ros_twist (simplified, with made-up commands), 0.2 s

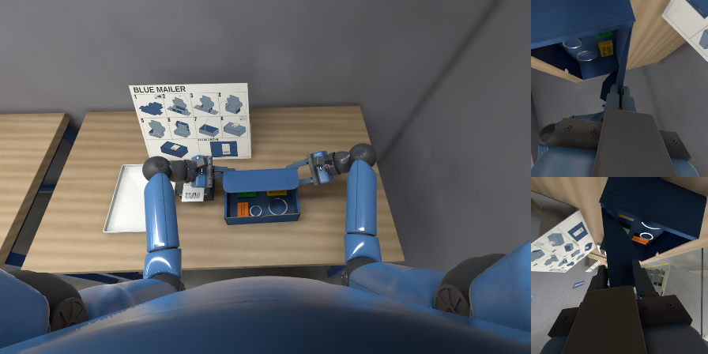R 488 -105 170, 10 80 -59, -87 -22 -44, 46. L 497 98 176, 23 -81 -53, 91 -2 42, 8. Base. Head -2 61. Camera 94 -2 877, 48 -2 -88, -3 -100 0

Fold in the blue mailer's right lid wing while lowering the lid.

right_twist: {linear: {x: -0.060, y: -0.009, z: -0.052}, angular: {x: -0.33, y: -0.84, z: 0.54}}
right_gripper: {position: 0.045}
left_twist: {linear: {x: -0.075, y: 0.001, z: -0.048}, angular: {x: 0.01, y: -0.87, z: 0.01}}
left_gripper: {position: 0.000}
cmd_vel: {linear: {x: 0.000, y: 0.000}, angular: {z: 0.00}}
head: {pan: 0.00, tilt: 0.00}
